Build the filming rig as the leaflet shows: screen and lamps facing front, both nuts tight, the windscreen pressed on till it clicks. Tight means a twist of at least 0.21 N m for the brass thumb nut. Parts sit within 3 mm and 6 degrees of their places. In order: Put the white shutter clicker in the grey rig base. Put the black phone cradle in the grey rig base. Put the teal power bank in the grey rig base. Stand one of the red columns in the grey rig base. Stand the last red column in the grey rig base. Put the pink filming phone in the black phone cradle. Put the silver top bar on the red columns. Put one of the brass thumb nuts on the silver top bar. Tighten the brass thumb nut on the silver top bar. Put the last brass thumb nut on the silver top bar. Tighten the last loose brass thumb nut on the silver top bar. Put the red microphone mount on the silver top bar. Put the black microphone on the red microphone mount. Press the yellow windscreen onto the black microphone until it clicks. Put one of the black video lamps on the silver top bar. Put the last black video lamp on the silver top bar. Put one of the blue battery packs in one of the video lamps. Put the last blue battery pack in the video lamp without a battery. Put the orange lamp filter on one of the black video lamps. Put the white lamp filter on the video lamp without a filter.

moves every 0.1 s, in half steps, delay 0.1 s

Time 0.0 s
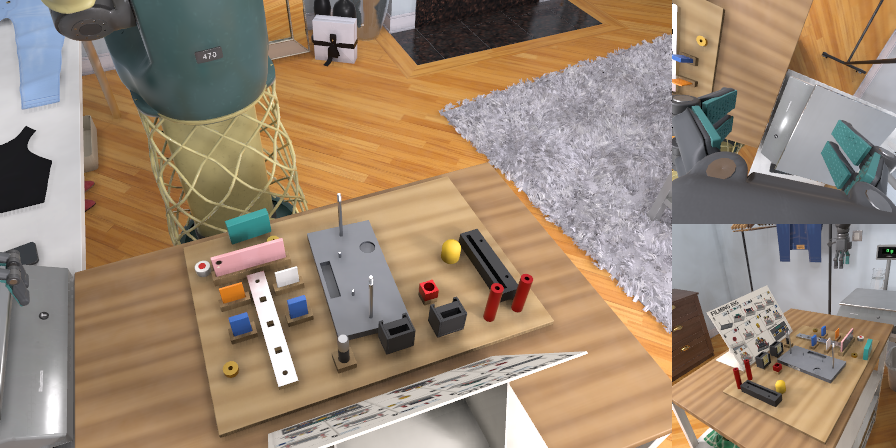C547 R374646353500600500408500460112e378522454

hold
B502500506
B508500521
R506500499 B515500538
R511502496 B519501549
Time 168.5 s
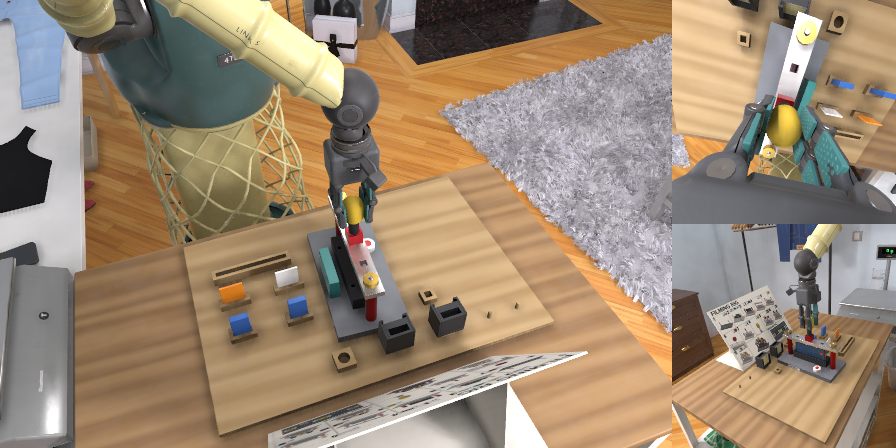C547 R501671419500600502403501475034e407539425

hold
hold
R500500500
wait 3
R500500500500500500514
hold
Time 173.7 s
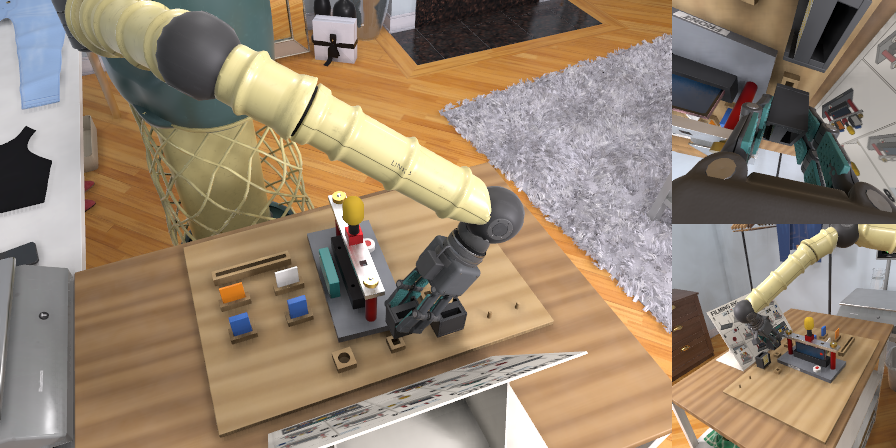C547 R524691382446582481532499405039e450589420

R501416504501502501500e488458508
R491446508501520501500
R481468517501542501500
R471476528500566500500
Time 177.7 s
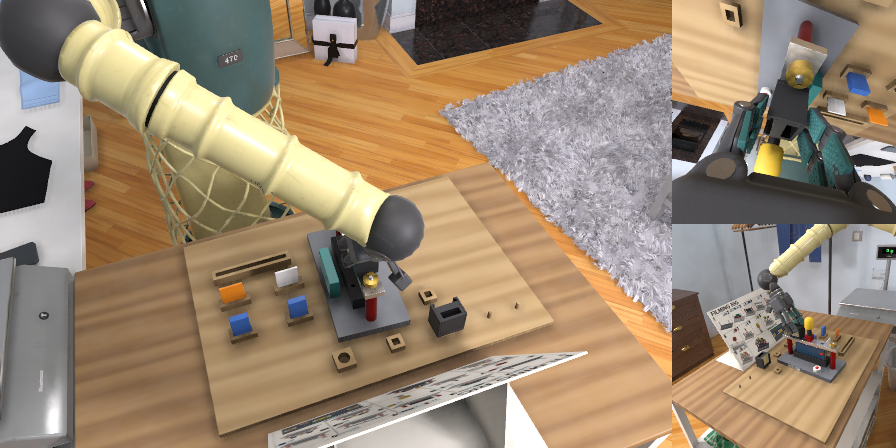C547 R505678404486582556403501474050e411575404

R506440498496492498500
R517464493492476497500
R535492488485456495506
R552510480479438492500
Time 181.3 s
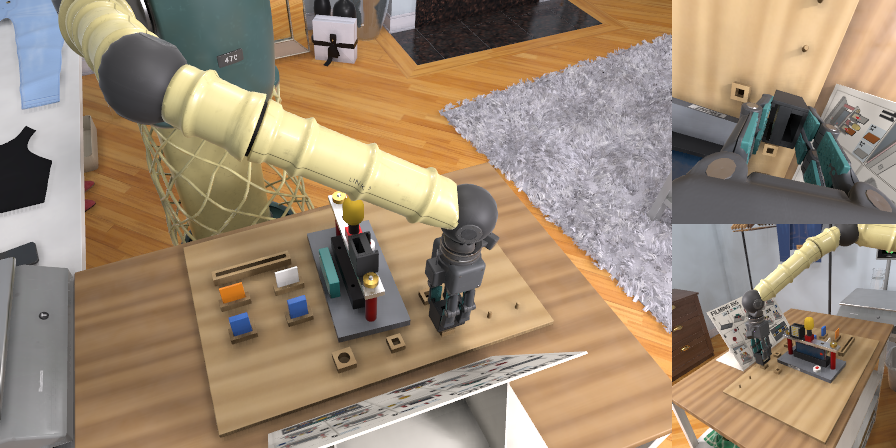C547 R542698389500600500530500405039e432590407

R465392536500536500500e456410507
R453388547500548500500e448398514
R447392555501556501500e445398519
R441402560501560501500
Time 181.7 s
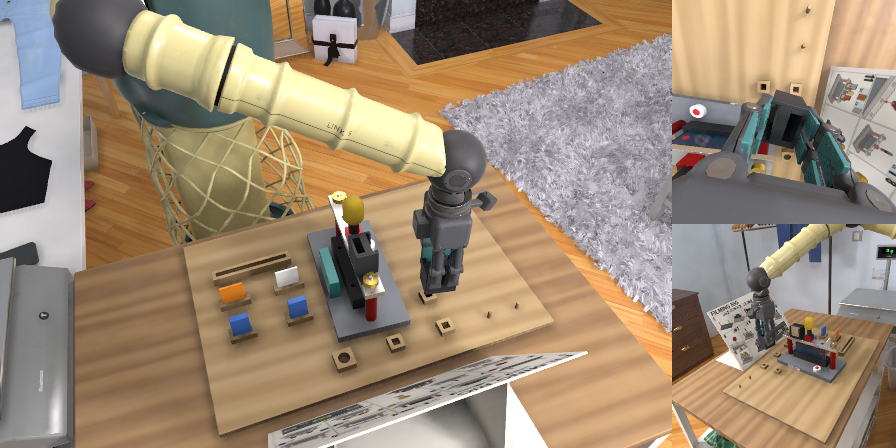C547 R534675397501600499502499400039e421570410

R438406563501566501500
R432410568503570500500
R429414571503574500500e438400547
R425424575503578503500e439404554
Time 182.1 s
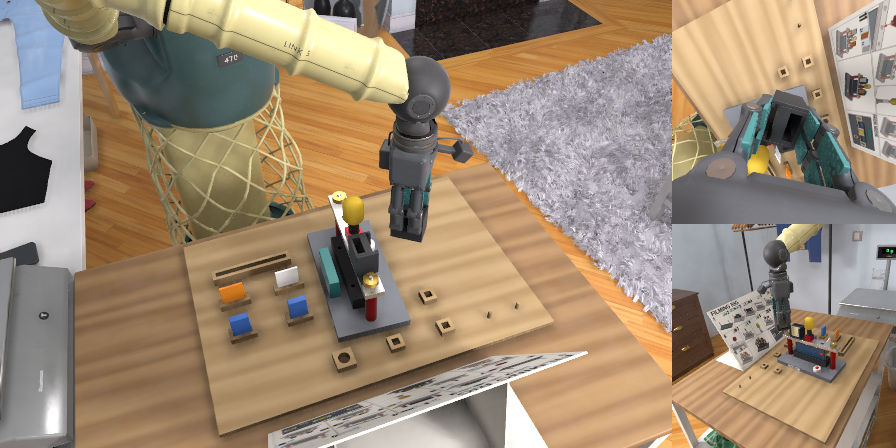C547 R521656411502600500455500411039e408546419

R420438579503582503500e442404565
R422462580501584501500e449408569
R423490576501580501500
R443538556503560503500
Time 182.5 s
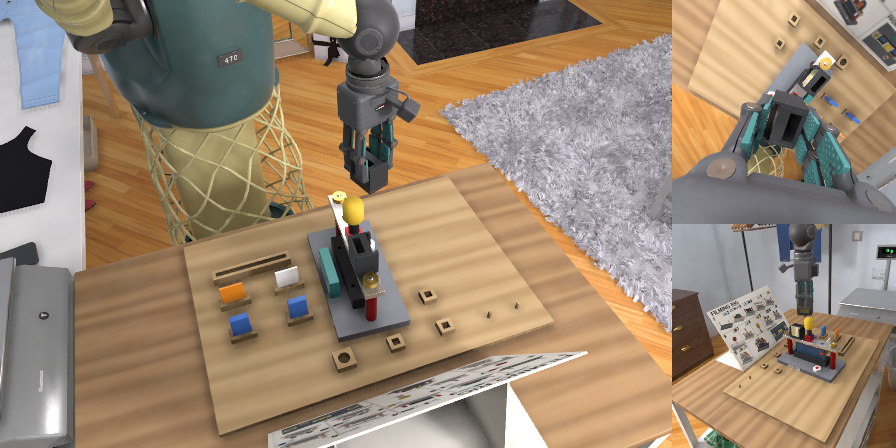C547 R504645427501600499412501452039e397527434

R465582533501536501500e526494517
R486610515501518501500
R496610504
R499584501e545530484
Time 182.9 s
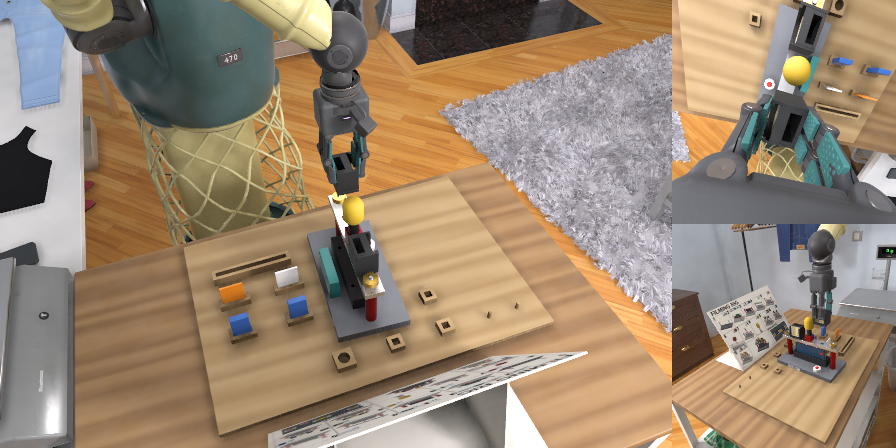C547 R498663434500600500403500475039e406529435

R500554503
R499524501
hold
hold
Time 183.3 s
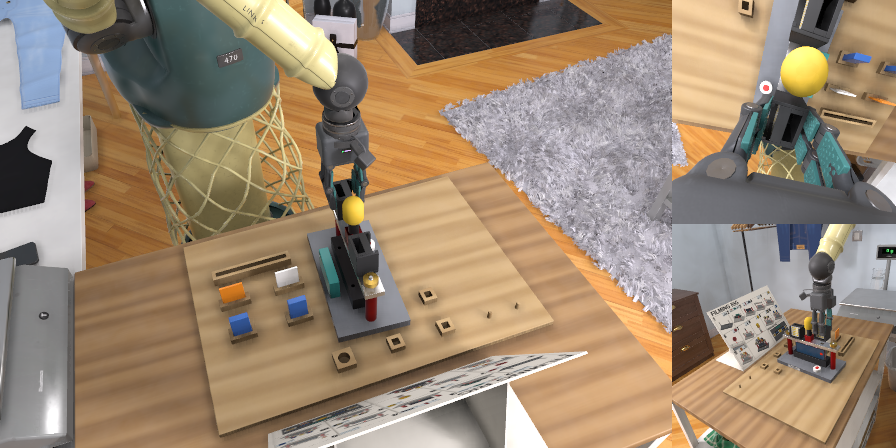C547 R497673434500600500403500475039e410532434

R500498500
hold
R500502500
R501506501501500499500
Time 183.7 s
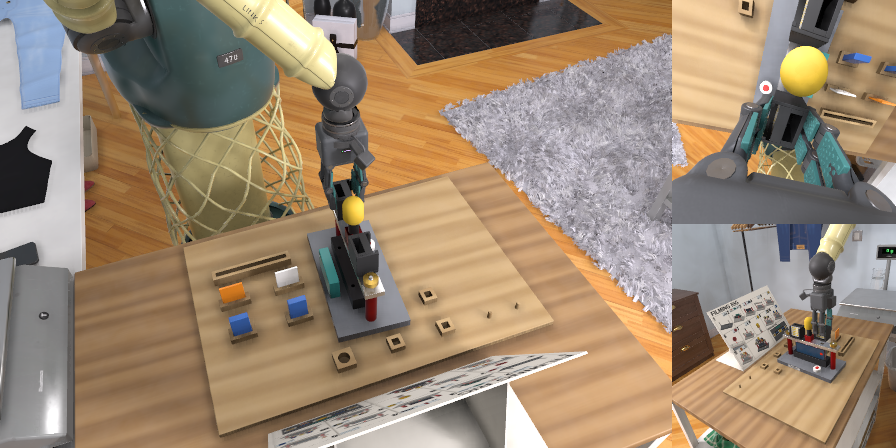C547 R497673434500600500403500475039e410532434

R500510503
R500512500
R500510500
R500508500
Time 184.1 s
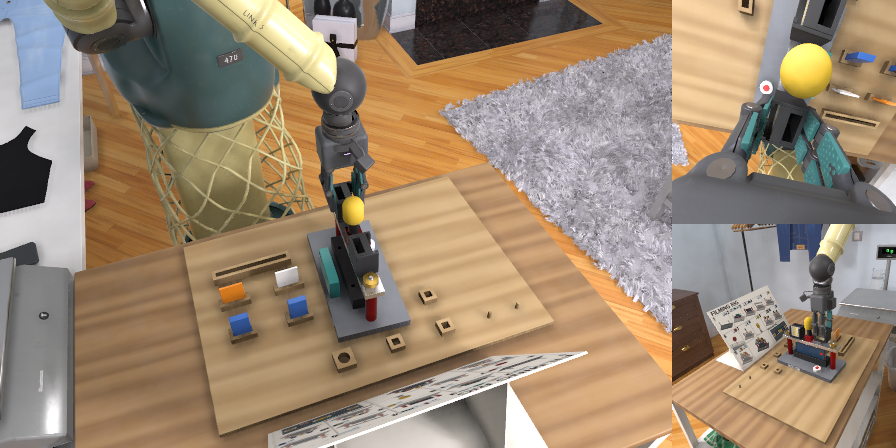C547 R497675434501600501403501475039e411533433

R500506500
R500506500
R500508500
R501508501
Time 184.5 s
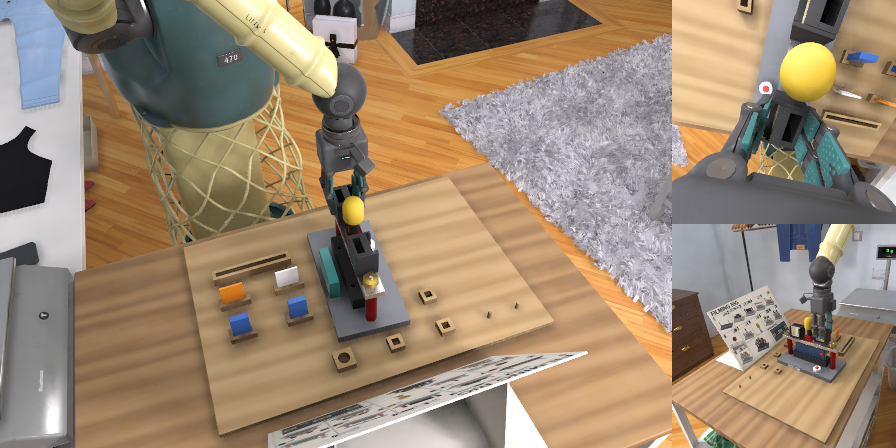C547 R497677434501600501403501475039e412534433

R500508500
R500508500
hold
hold
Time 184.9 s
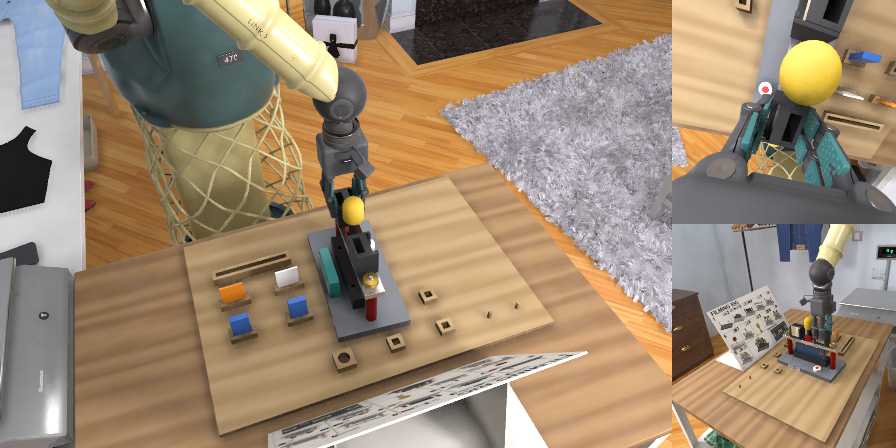C547 R497679434501600501403501475039e413534433

hold
R499500501500500500514
R499500501500500500510
hold
hold
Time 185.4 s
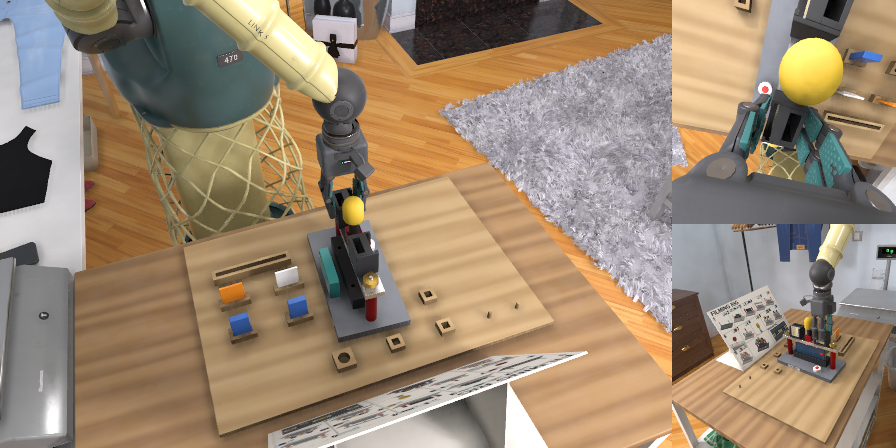C547 R497679434501600501403501475049e413534433

R501488501
R501468501
R500442500e463480503
R499418499500498500500e447474504
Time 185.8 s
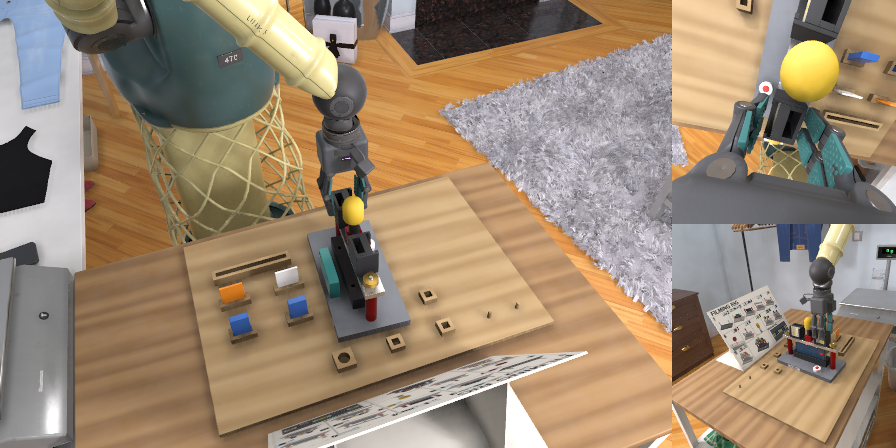C547 R497676434501600501403501475049e412533433

R490416485500482500478e435482493
R477434465500454500500e420506467
R466458444500428500500e411532442
R456482429501414501500e411552430
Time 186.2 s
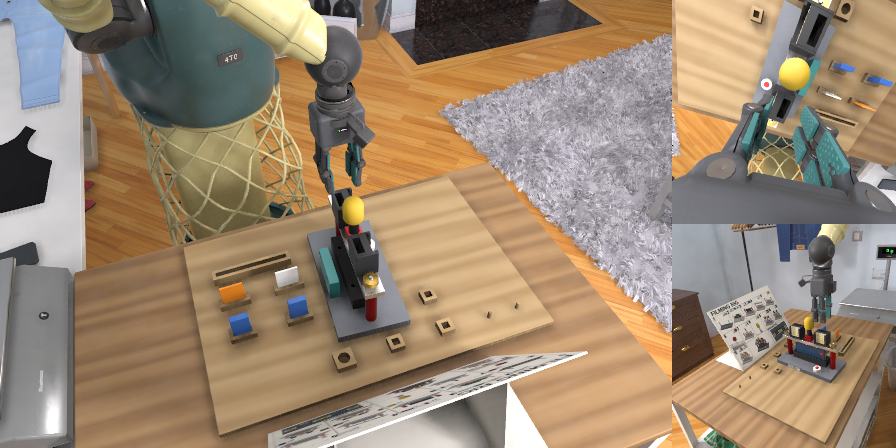C547 R494658429501600500412501453027e393532428

R452500425501406501500e416562427
R453518426500404500500e425568430
R456536427497406500500e434574435
R455558425497406500500e444580440
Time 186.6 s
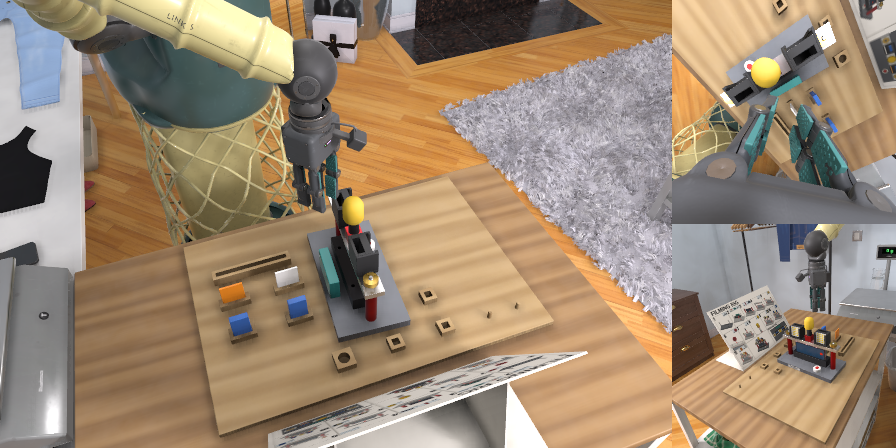C547 R484659413501600501462501408027e376546413

R457580431499412501500e458582447
R464602444500426500500e476582452
R474614459500446500500e495576459
R483618475497466500500e513564467
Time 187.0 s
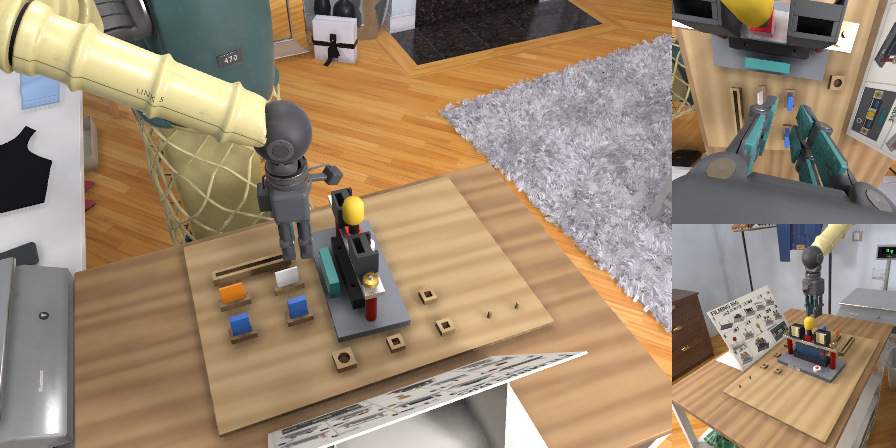C547 R475678399500600501520501402027e370564402

R492602488497482500500e521550476
R499574499e521536484
R500542503e516522491
R500516503500500500500e506504498
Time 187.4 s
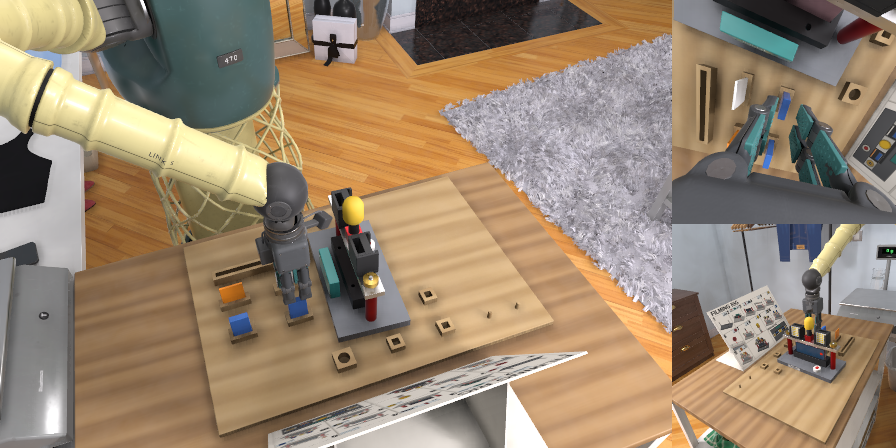C547 R474697397500600501532500405027e374573398

R501502501e503498500
hold
hold
hold
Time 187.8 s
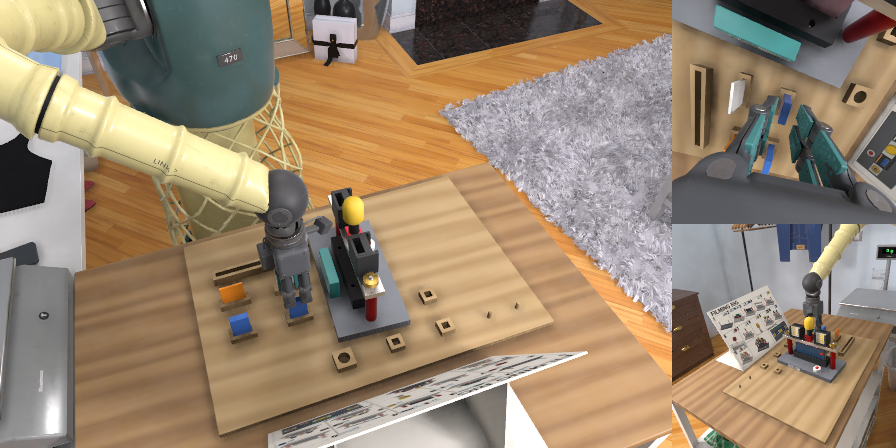C547 R474698397500600501532501405027e374573398

hold
R501498501
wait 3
R500508500
R500516500499500499500
R499520499
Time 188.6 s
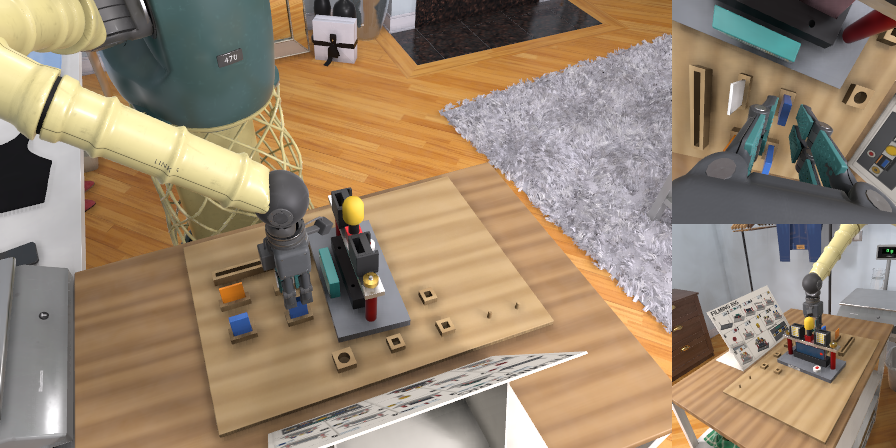C547 R474700397501600500532500405027e375573398

R499522499
R499522501
R500518500
R500510500
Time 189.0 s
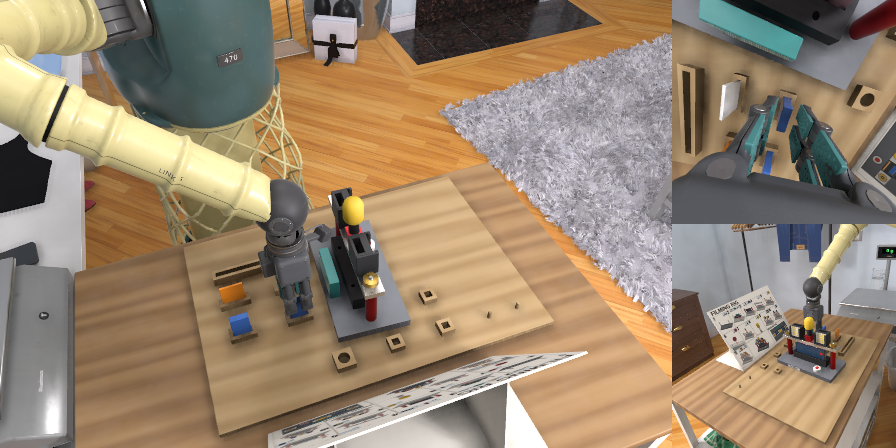C547 R474704397501600500532500405027e376575397

R501502501500500500472
hold
hold
hold
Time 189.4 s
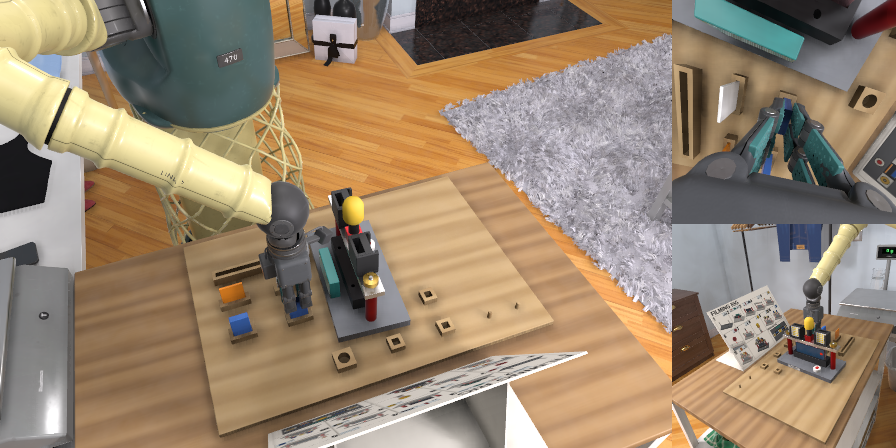C547 R474705397501600500532500405011e377575397

R500498500
R500484500e490498501
R500468500e487492503
R500448500e481476509
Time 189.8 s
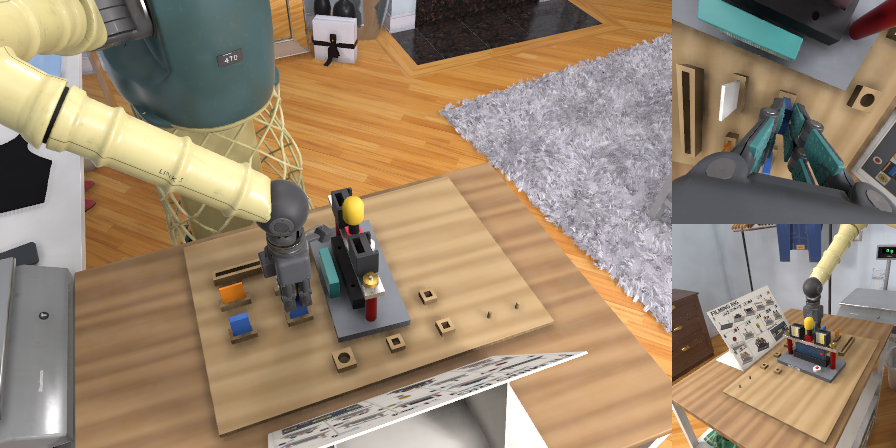C547 R474701397501600500532500405011e375574397

R501430501500496500500e477468513
R510404505500486500500e476460518
R521388508500472500500e480460520
R536382511499448501500e492468515
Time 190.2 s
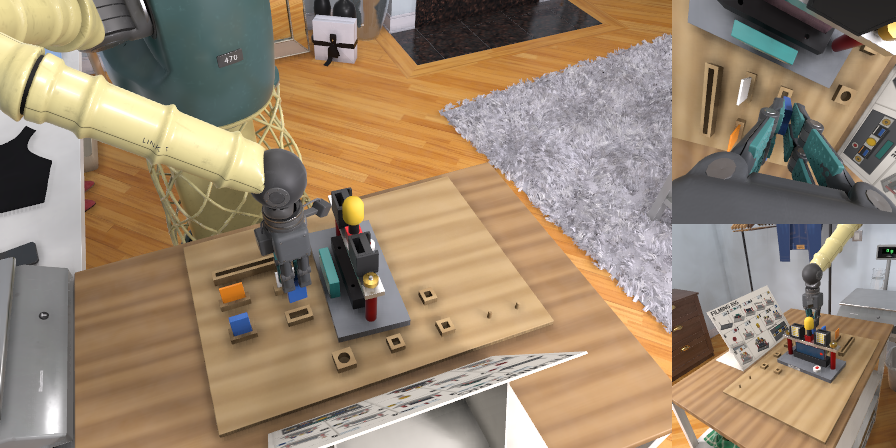C547 R475685397501600500539499408011e371568400

R549390513500428503500e508480509
R559410515501416501500e525492504
R564432515501410501500e534502499
R564448515500408500500e541512495
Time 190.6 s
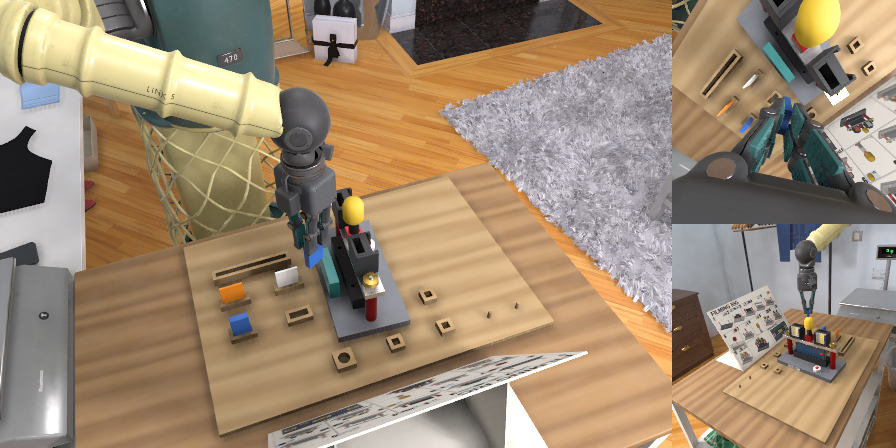C547 R485664400501600500581500441011e371563402

R563462516500410500500e543516494
R560474516500412500500e546520494
R556488515500420500500e544522493
R541504509499442499500e534520494
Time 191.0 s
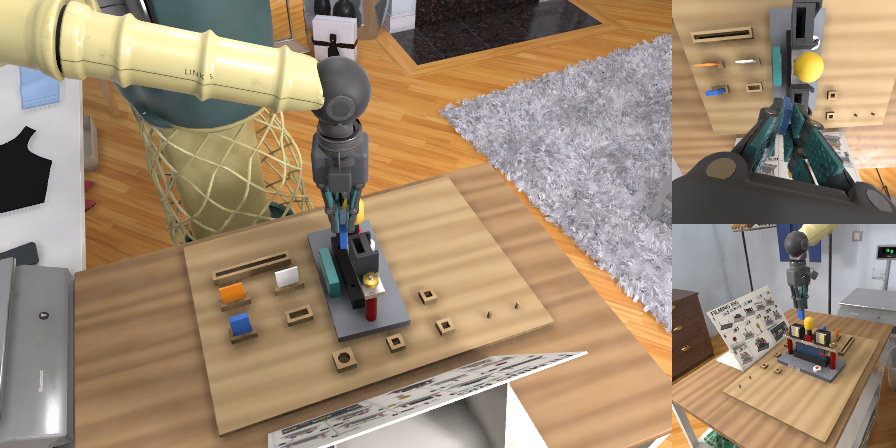C547 R500656403500600500600500510011e383567401

R522514507499464499500e520518493
R511510503e507512496
R504504502501496499500e501504499
hold
